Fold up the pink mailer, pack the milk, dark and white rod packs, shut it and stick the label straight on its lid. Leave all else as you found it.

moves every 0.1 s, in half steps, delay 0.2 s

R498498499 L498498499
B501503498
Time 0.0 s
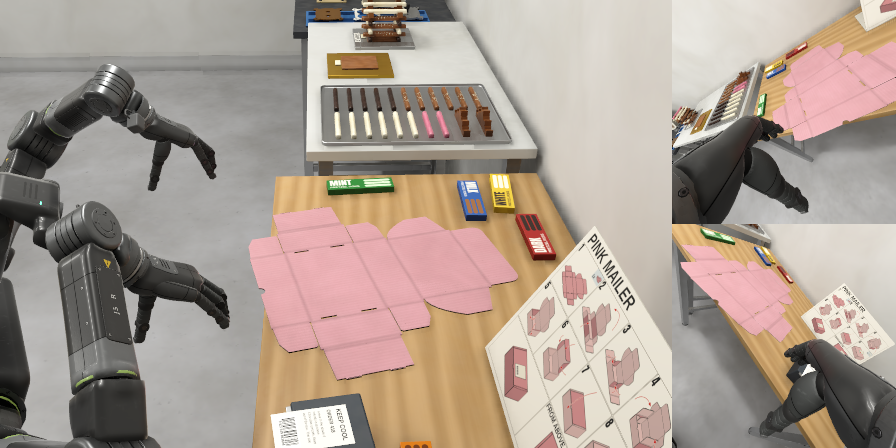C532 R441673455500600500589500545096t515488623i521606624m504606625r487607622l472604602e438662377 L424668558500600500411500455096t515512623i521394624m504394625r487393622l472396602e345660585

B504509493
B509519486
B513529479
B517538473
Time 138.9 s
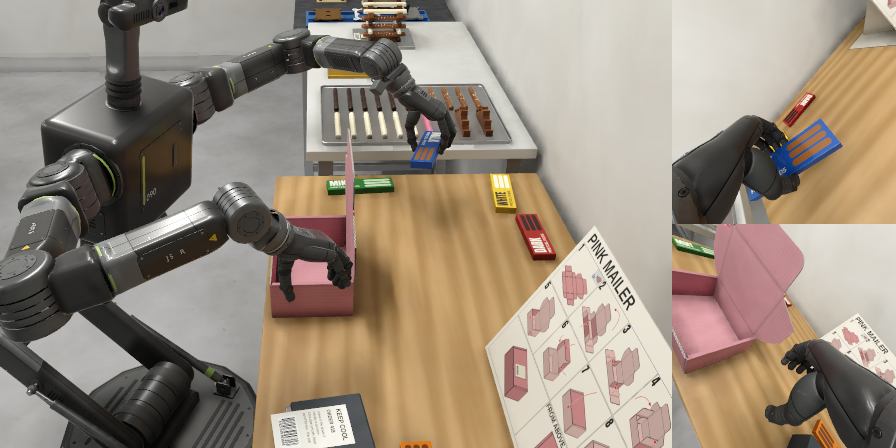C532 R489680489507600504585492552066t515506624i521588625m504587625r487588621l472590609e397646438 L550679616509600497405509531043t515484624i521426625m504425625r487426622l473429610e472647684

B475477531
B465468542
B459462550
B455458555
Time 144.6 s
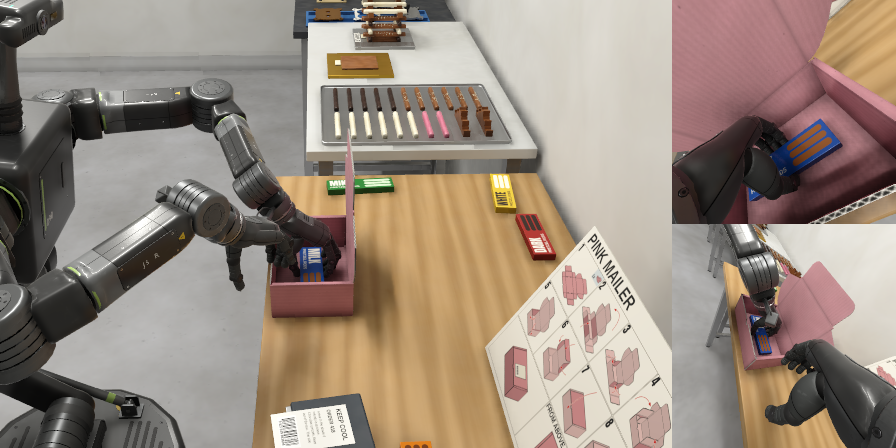C532 R465680499506600506562492578066t515506624i521588625m504587625r487588621l472590609e396646420 L486718551500600501400500496043t516484624i521426625m504426625r488426621l473429610e429657622

hold
Lt500492499i499504499r500501500
Lt500497500i500501500m500501500r500501500
Lt500501500i500499500m500499500r500499500l500499500
Lt500501500i500499500m500498500r500498500l500498500
L497498501t500502500i500498500m500498500r500497500l500497500
Lt500502500i500498500m500497500r500497500l500497500
Lt500505500i500494500m500494500r500493500l500493500
Li500493500m500493500r500493500l500488500
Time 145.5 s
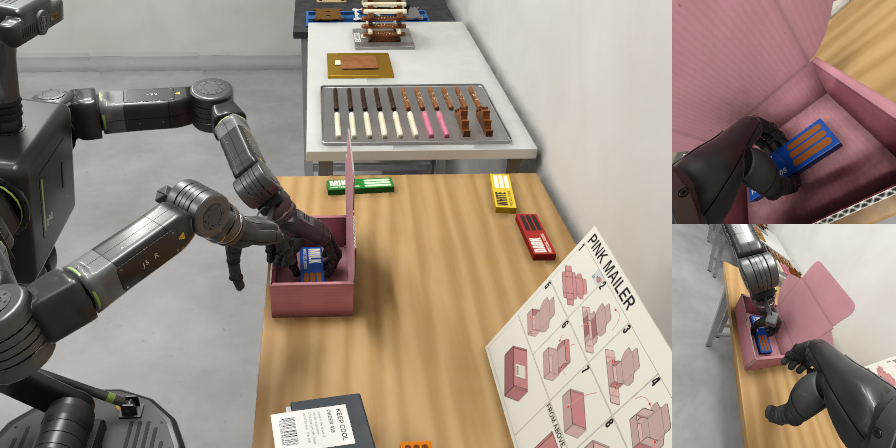C532 R465680499506600506561492578066t515506624i521588625m504587625r487588621l472590609e396646420 L486718551500600501400500496048t516486624i521423625m504424625r488424621l473427610e429657622

hold
Lt499501500l500493499
L497494501
L497472501
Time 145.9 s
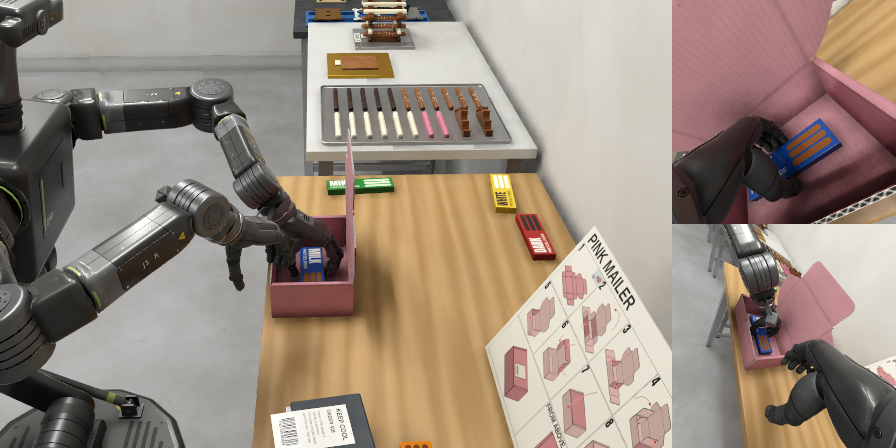C532 R465680499506600506562492578066t515506624i521588625m504587625r487588621l472590609e396646420 L486718551500600501400500496059t516490624i521417625m504417625r488417621l473415610e429657622

L496444503r499499500
L492416502
L487400502e496446503
L484392501
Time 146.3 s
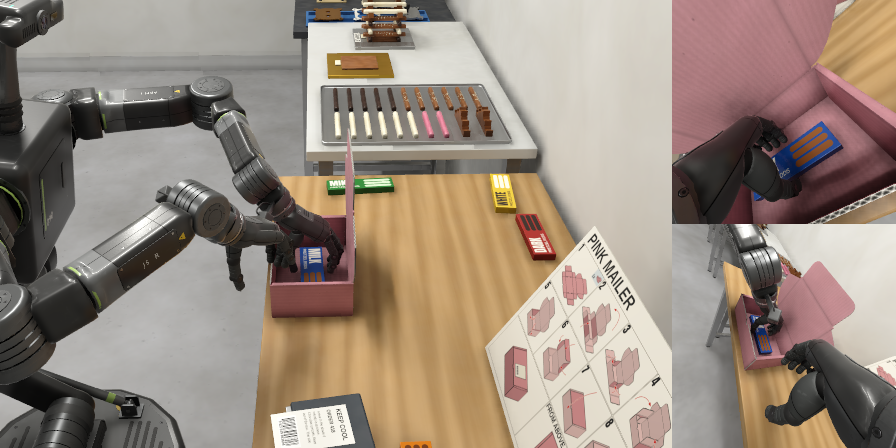C532 R465680499506600506561492578066t515506624i521588625m504587625r487588621l472590609e396646420 L486710551500600500400500496059t515491624i521416625m504416625r487416621l473413609e429653623

L484394509
L486418544
L491444586499500497500
L494460614e459484594
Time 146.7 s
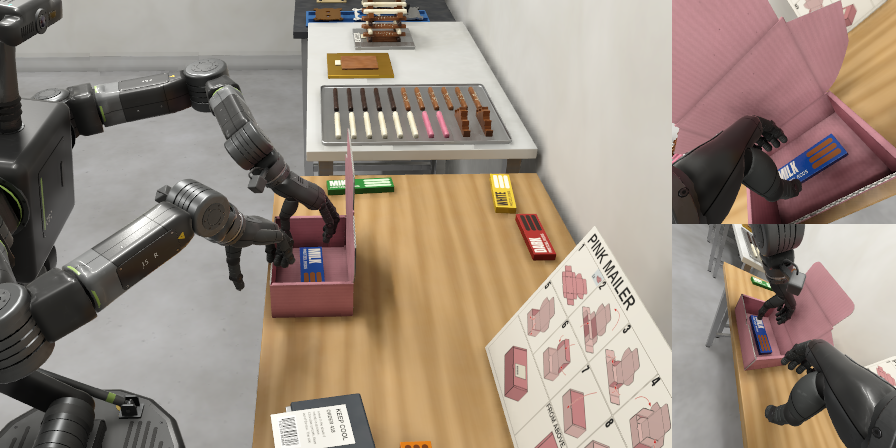C532 R465680499506600506562492578066t515506624i521588625m504587625r487588621l472590609e396646420 L483692551500600501400500496059t515491624i521416625m504416625r487416621l473413609e427643626

L493462621500500496500e452484595
L492458618e449488588
L490460617501500498500e443494585
L493460616499500497500e439496581
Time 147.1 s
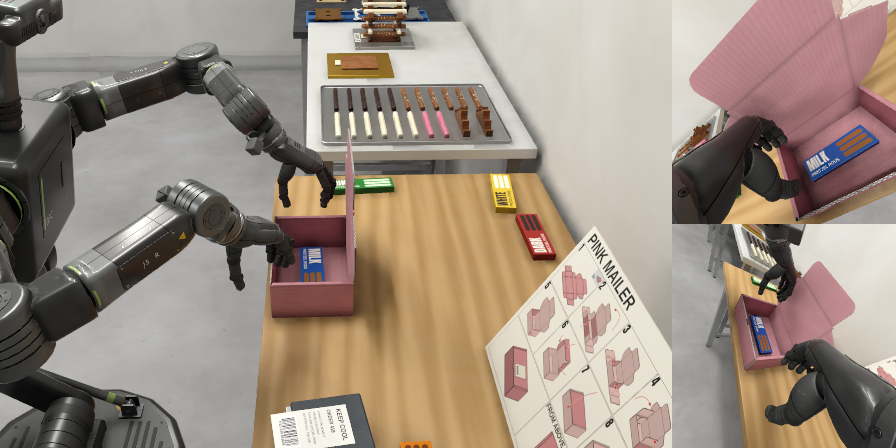C532 R465680499506600506561492578066t515506624i521588625m504587625r487588621l472590609e396646420 L482684572502600501400502496059t515491624i521416625m504416625r487416621l473413609e418641644

L492462618499500497500
L492462618500500496500
L493460616
L493460616502500496500
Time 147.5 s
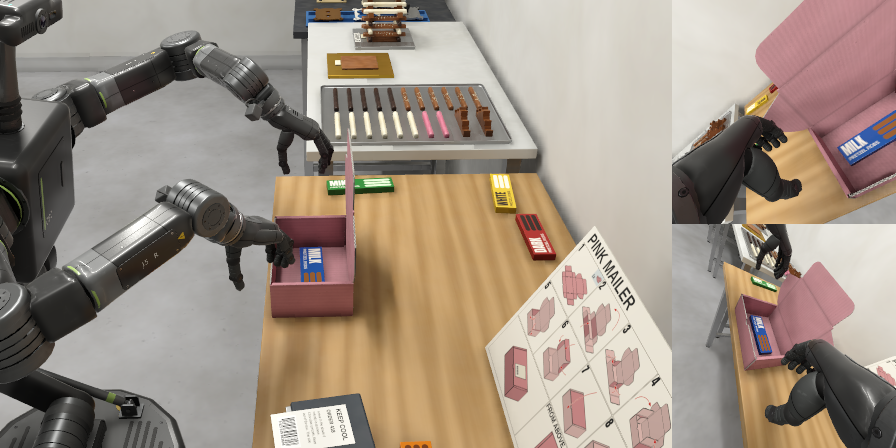C532 R465680499506600506562492578066t515506624i521588625m504587625r487588621l472590609e396646420 L481676598505600500400505496059t515491624i521416625m504416625r487416621l473413609e406640659

L493460616
L491462615499500497500e438502544
L493462616499500497500e438500540
L493460616500500496500
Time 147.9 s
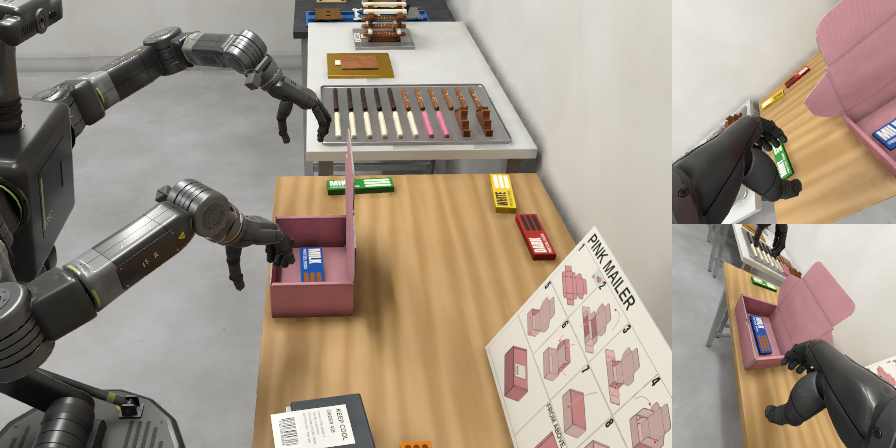C532 R465680499506600506562492578066t515506624i521588625m504587625r487588621l472590609e396646420 L480669620506600501400506496059t515491624i521416625m504416625r487416621l473413609e394642669

L493462607
L494474571
L496488529
hold
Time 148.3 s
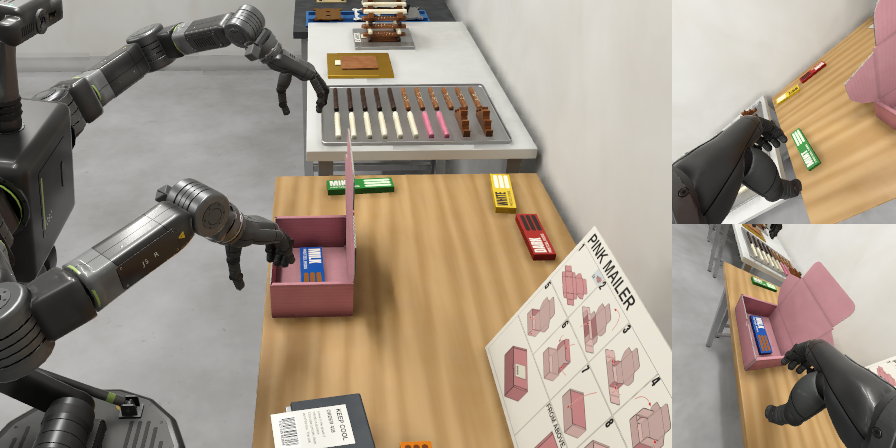C532 R465680499506600506561492578066t515506624i521588625m504587625r487588621l472590609e396646420 L479663639508600500400508496059t515491624i521416625m504416625r487416621l473413609e385642674

L499498497
hold
B501501497
B505504489
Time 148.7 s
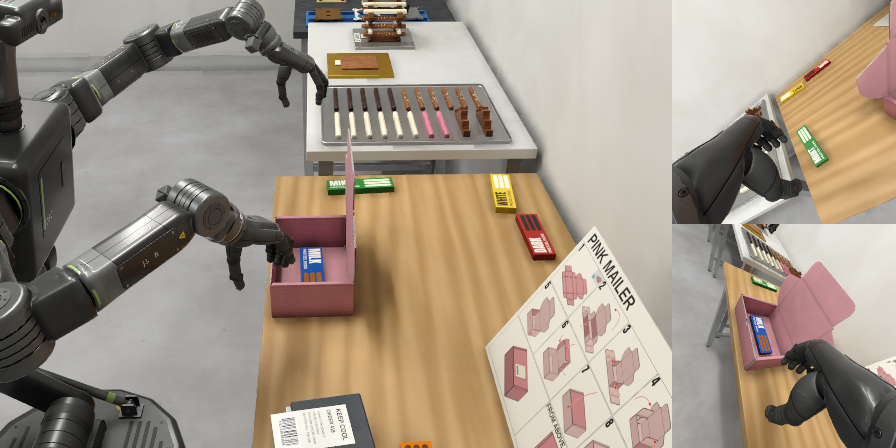C532 R465680499506600506562492578066t515506624i521588625m504587625r487588621l472590609e397646420 L479662640508600500400508496059t515491624i521416625m504416625r487416621l473413609e384643674

B511509476
B518514463
B524519451
B529523441
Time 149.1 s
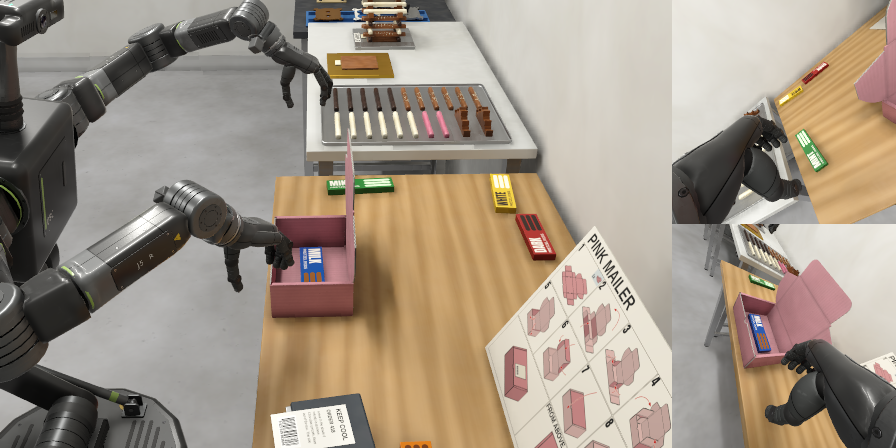C532 R465679495506600506565491576066t515506624i521588625m504587625r487588621l472590609e393646420 L485662636509600500400509501059t515491624i521416625m504416625r487416621l473413609e396643675

B532525433
B535526428
B537528423
B539529421
